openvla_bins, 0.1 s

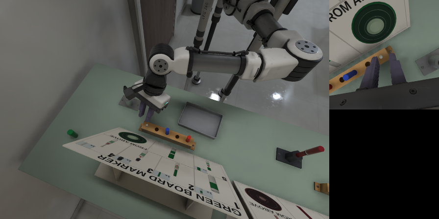R -69 22 589, -28 68 67, -78 -57 26, 20. Camera 644, 2 -45 -89

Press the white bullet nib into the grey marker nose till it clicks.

129 132 132 128 128 128 46
